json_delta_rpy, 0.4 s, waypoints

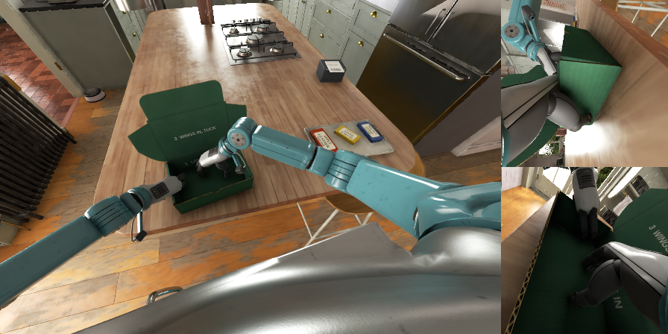R 465 -12 937, 0 0 -100, 39 92 0, 63, tips 14 9 124, 21 91 125, 4 82 124. L 467 127 944, 65 1 -76, -20 97 -16, 4, tips 12 -38 121, 20 -55 123, 4 -59 124. Base. Head -18 55. Camera 96 -22 1474, 55 -18 -82, -31 -95 0

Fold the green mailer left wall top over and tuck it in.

{"right": {"position": {"x": -1.6, "y": -5.0, "z": -17.7}, "rotation": {"roll": -1.3, "pitch": 0.8, "yaw": 0.4}, "grip": 0.48, "thumb": {"thumb_x": 0.7, "thumb_y": 10.1, "thumb_z": -0.1}, "index": {"index_x": 0.2, "index_y": -7.5, "index_z": 0.6}, "middle": {"middle_x": 0.2, "middle_y": -0.1, "middle_z": 0.7}}, "left": {"position": {"x": 3.1, "y": 3.2, "z": -22.0}, "rotation": {"roll": 0.1, "pitch": 0.8, "yaw": 0.5}, "grip": 0.00, "thumb": {"thumb_x": 4.4, "thumb_y": -15.1, "thumb_z": -5.0}, "index": {"index_x": -0.2, "index_y": 7.4, "index_z": -2.8}, "middle": {"middle_x": 0.2, "middle_y": 3.7, "middle_z": -1.2}}, "base": {"forward": 0.2, "left": 0.0, "turn_left": 0.0}}
